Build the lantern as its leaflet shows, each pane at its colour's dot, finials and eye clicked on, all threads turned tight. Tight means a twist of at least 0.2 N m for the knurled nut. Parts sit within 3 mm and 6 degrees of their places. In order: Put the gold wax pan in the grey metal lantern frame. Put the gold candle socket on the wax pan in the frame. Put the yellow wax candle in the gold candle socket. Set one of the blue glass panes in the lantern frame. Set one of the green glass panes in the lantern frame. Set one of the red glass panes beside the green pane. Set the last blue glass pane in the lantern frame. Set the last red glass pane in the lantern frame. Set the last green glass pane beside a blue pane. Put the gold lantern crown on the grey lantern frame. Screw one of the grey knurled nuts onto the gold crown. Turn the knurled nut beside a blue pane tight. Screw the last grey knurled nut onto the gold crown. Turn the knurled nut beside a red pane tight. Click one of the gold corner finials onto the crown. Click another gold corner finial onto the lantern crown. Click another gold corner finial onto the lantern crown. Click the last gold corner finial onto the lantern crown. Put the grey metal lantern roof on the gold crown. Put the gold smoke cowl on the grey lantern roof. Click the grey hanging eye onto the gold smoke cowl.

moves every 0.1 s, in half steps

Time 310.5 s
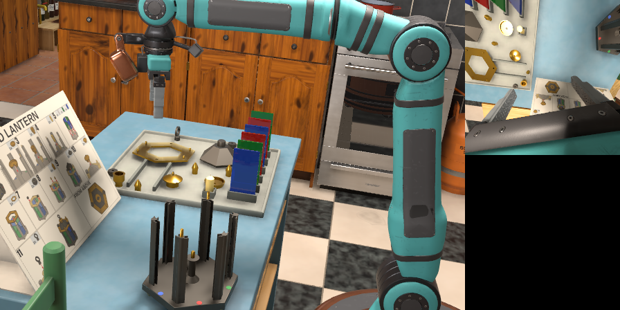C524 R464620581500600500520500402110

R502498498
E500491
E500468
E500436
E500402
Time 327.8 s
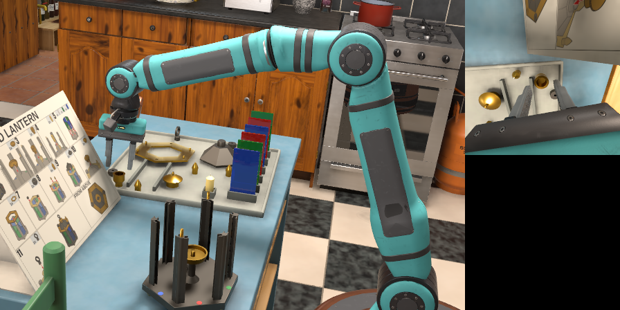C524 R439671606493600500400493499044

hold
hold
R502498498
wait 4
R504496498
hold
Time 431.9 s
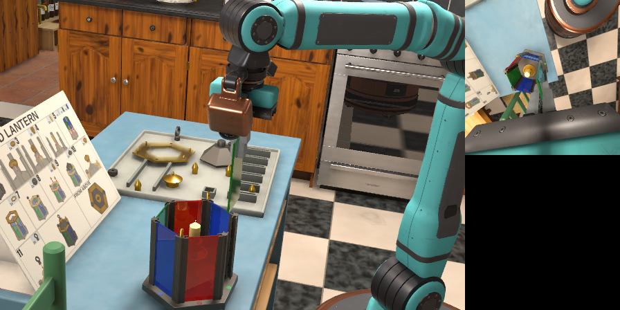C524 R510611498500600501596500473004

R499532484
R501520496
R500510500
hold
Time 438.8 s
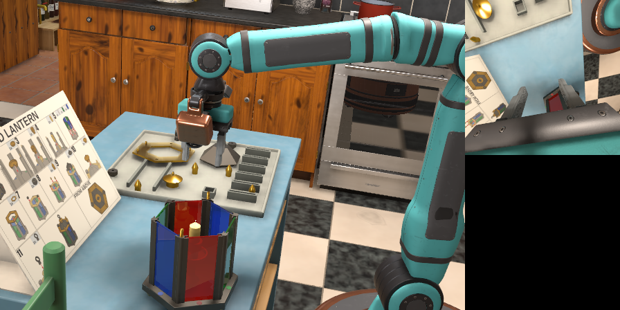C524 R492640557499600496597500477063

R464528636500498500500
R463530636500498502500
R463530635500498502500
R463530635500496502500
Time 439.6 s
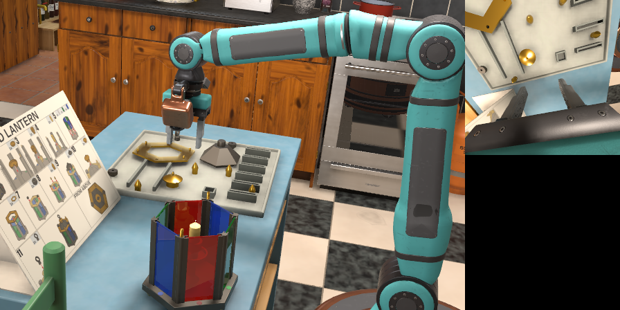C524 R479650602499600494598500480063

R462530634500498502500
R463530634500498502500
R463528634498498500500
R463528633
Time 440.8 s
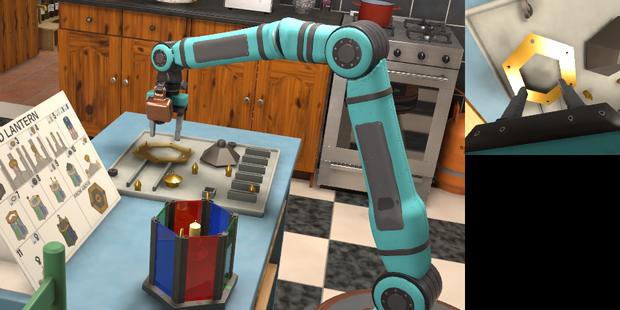C524 R462671659499600491599500483063

R501520504
R502510500
hold
hold
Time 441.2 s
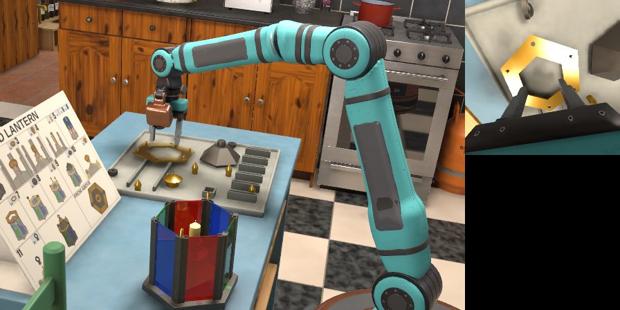C524 R462674660499600491599500483063

hold
hold
hold
R502496498
R501496496
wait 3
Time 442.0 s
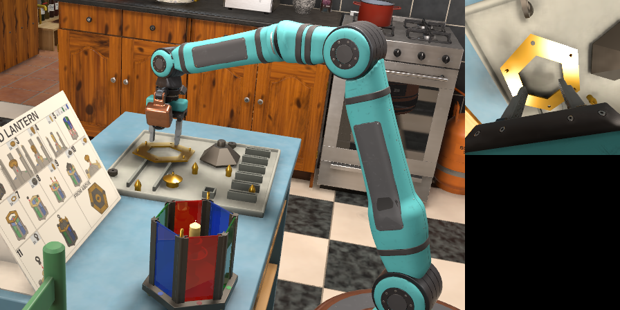C524 R462674660499600492599500483063

R502506498
R504516497
R504530497
R504540499
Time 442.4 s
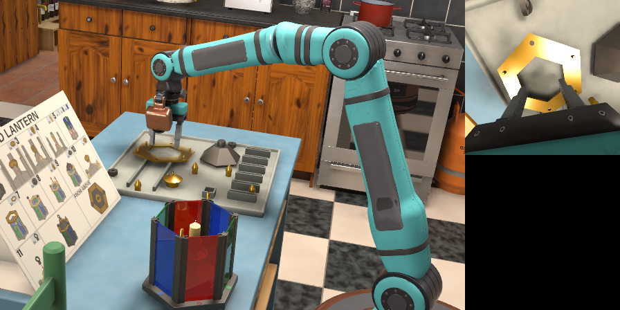C524 R462677659499600492599500483063

R502538500
R502532500
R502518498
R502508498
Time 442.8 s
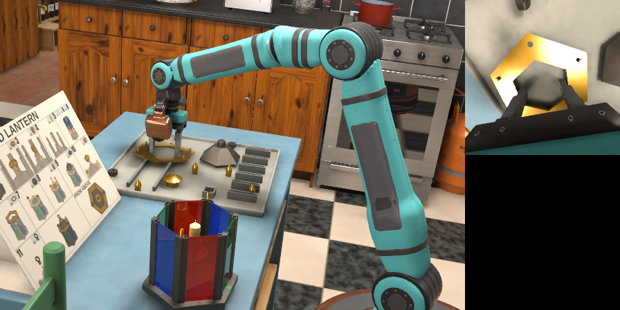C524 R462683659499600492599500483063

R502502498
R502498500500500500529
hold
R502496502
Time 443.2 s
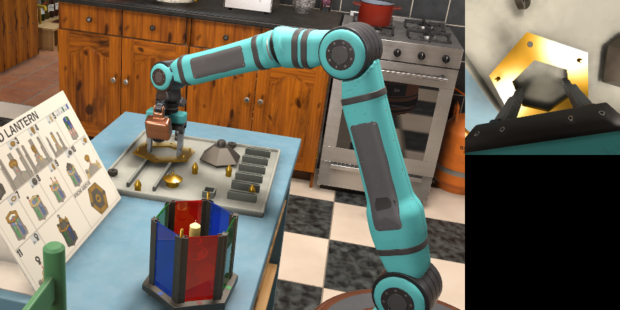C524 R462683659499600491599500483077

hold
hold
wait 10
R502478500
R504458497
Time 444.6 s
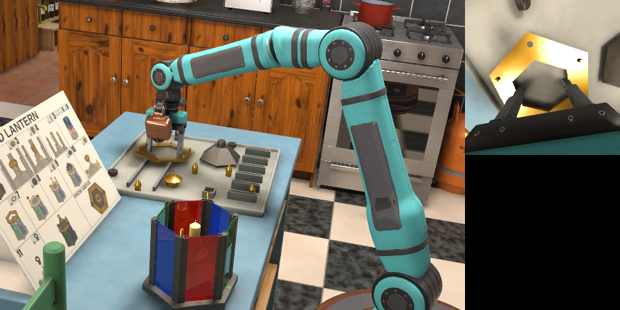C524 R462683660499600491599500483078

R504428487
R507410472
R513408443
R518416414502502500500
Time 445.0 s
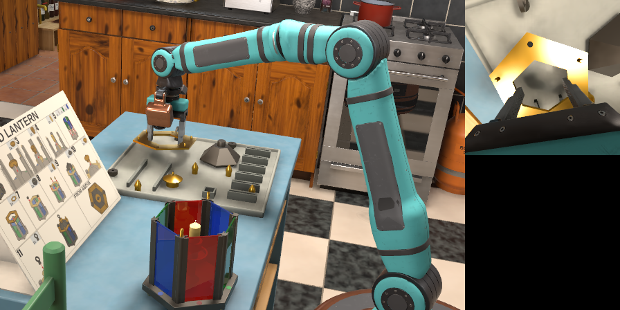C524 R463671656499600491599500483078

R523432386
R527446374502502500500
R528454369502502500500
R527460369
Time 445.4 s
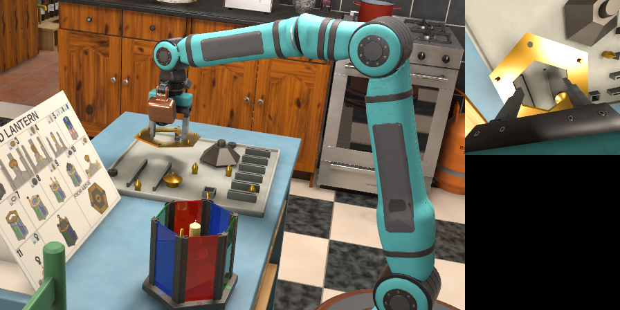C524 R467662639499600493598500482078

R526460367502502500500
R528460367
R527460365502502500500
R529462366
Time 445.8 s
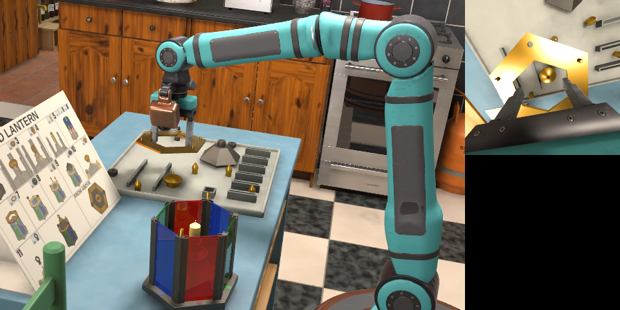C524 R471656614499600495598500481078

R527462366500502500500
R528462366500502502500
R528460366500502502500
R527460366502502500500
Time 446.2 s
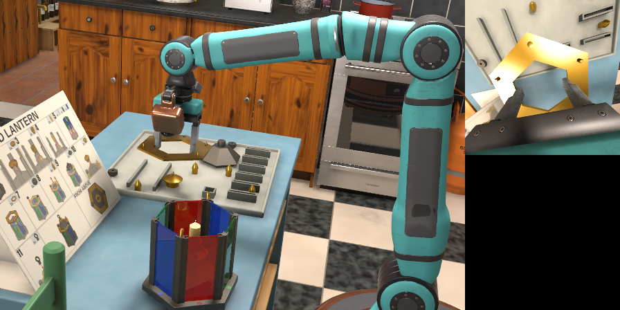C524 R476650592499600496598500479078

R527460366
R526462366502502500500
R526460365
R528462365500502500500
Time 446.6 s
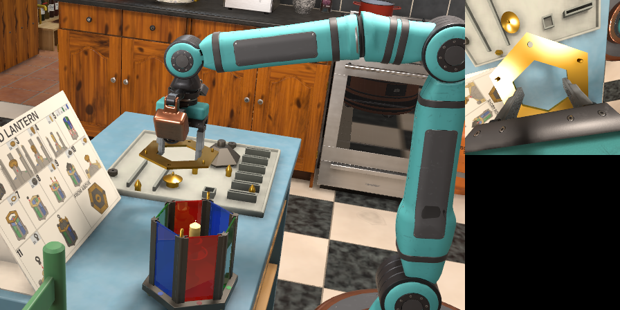C524 R480645570499600497598500478078

R527462365500502500500
R527462367500502500500
R527462367500502500500
R526460367500502500500
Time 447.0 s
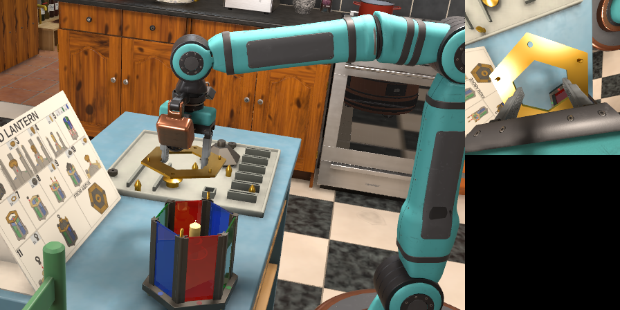C524 R484640550499600498597500477078

R528460366500502500500
R527460366500502500500
R527462366502502500500
R526466366
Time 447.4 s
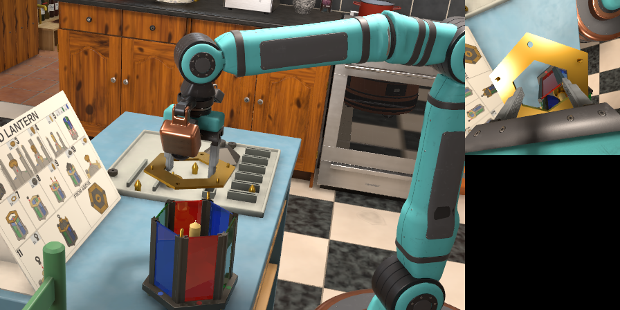C524 R489633525499600499597500475078

R526478366500502500500
R526492374500502500500
R521516404
R513534441
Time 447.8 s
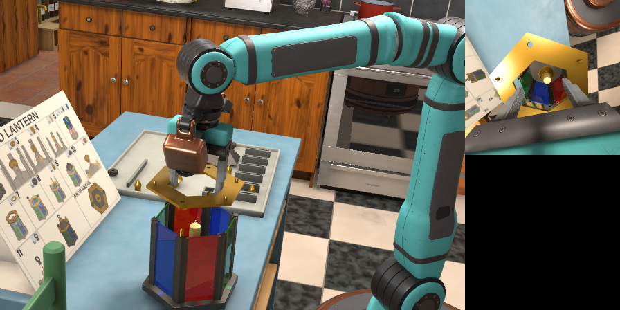C524 R493632504499600501597501474078

R505540474
R502532491
R501518498
R502508499
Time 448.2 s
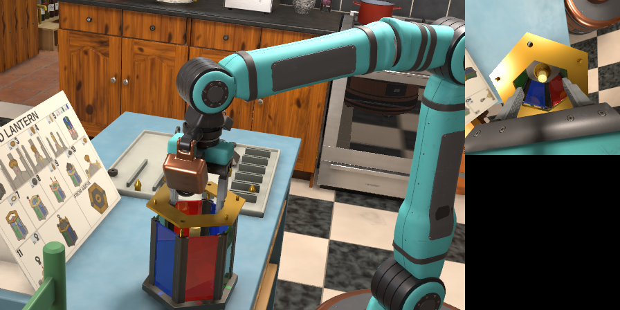C524 R493639501500600500597501474078

hold
hold
hold
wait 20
R501496502
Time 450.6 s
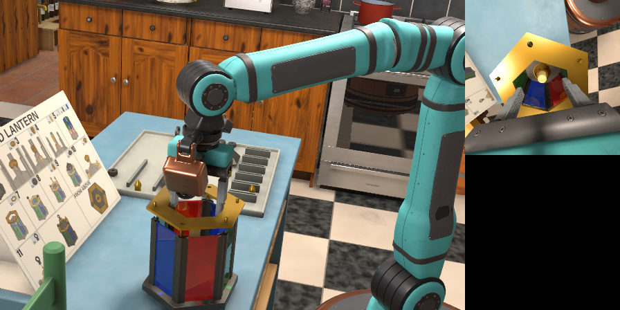C524 R493640500499600500597501474078

R501498504499500498500
R501502504
R501504502
R501506502
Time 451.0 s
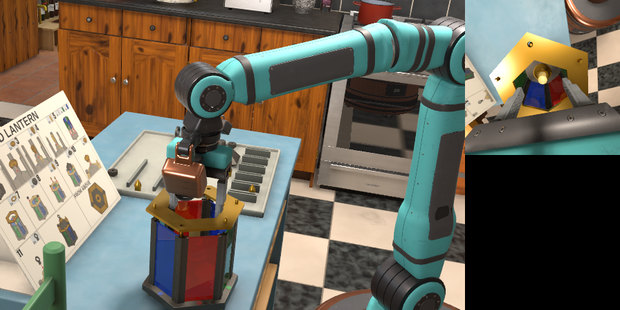C524 R493641501500600500597500474078

R502506501
R502506501
R502504501
R500504500
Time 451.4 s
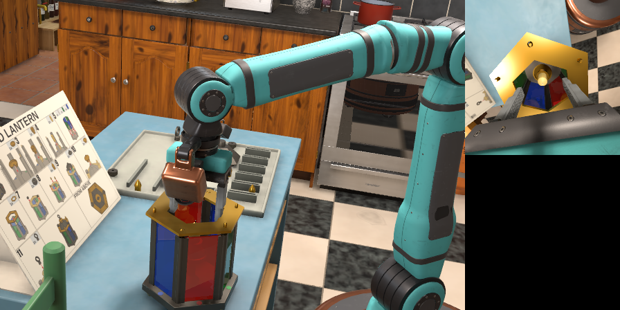C524 R493643501500600500597500474078

R500506500
R500506500
R502506501
R502502501
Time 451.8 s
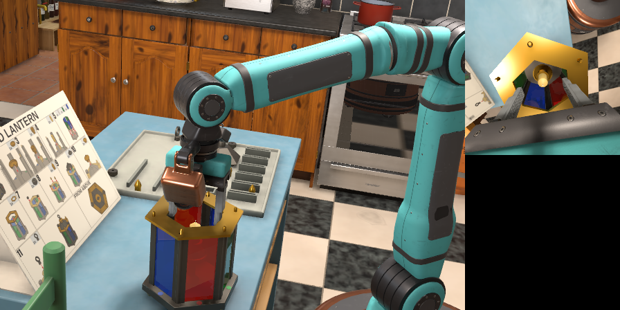C524 R493645501500600500597500474078

hold
hold
R502496501
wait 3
R502496501500500500490
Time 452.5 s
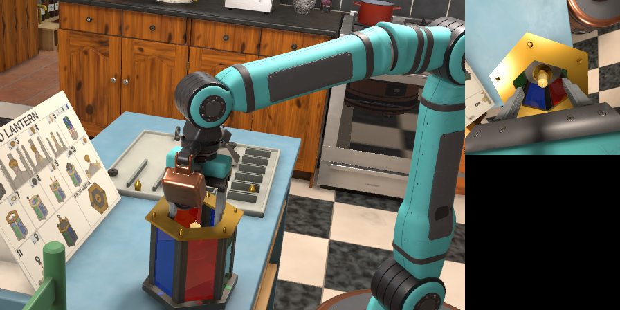C524 R493645501500600500597500474077

R502496501500500500490
R502498501500500500496
hold
hold
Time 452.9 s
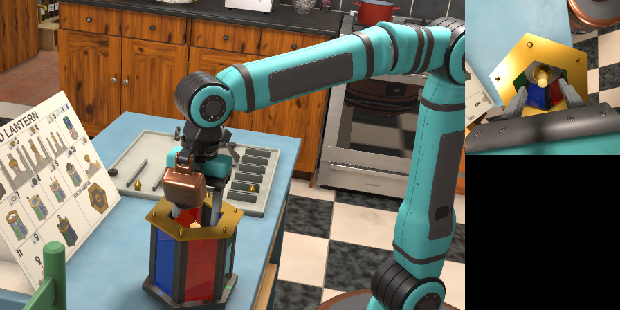C524 R493645501500600500597500474064

hold
hold
hold
R501498502
R501498504
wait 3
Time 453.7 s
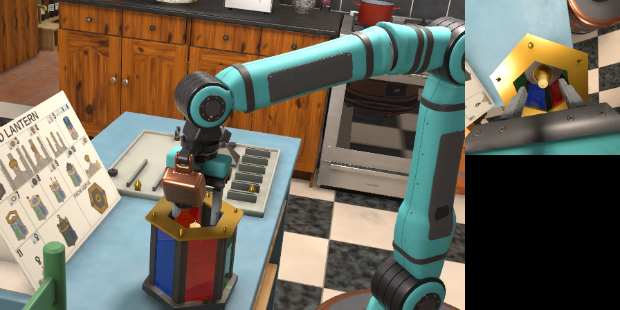C524 R493645501500600500597500474064

R502480501
R502458501
R501430504
R502414514500500500473
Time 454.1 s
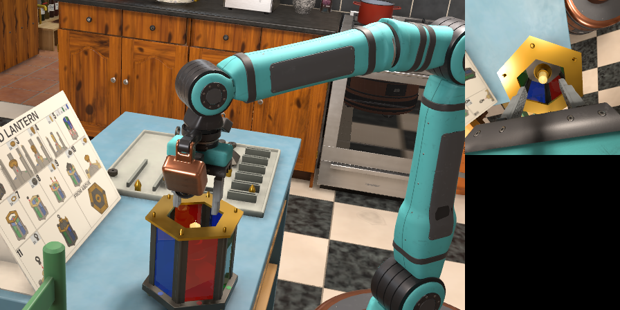C524 R493638501500600500597500474064

R506424548
R510446586
R515478618500498500500
R514502633
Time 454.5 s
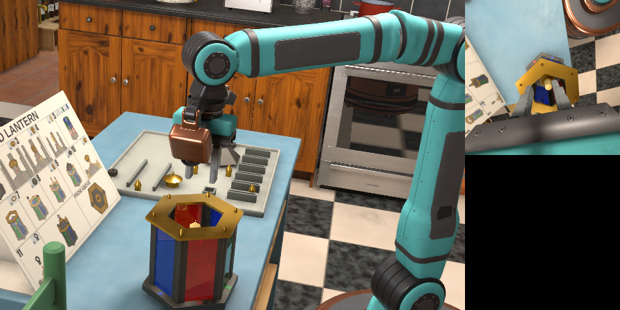C524 R494630515500600499597500475037

R515518637500498500500
R515524637
R516526636502498500500
R516528636
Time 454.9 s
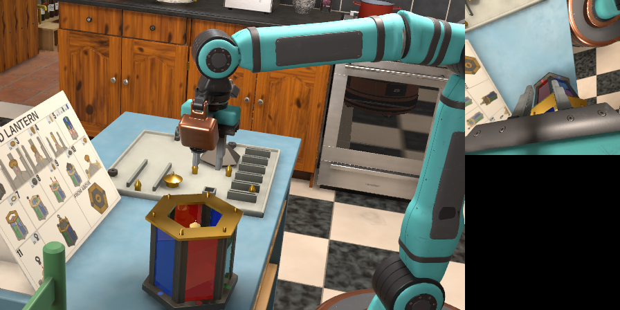C524 R497634538501600499597499476037

R518528636
R517528636502498501500
R515528636
R517528636
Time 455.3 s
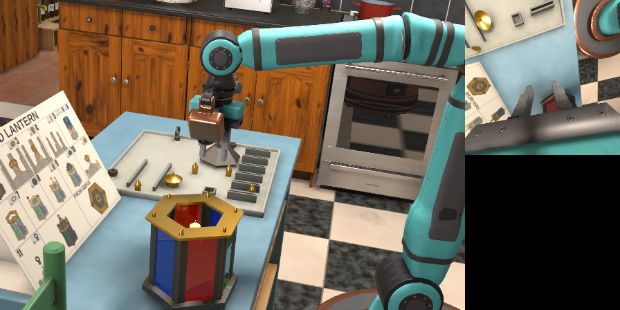C524 R499639561500600499597500477037

R517528638502498500500
R516528636
R516528638502498500500
R515528636502498500500
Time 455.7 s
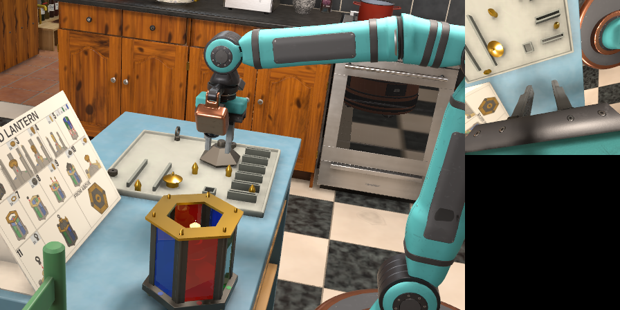C524 R501644583500600499597499478037

R517528638
R516528636502498500500
R516528636502498500500
R516528636
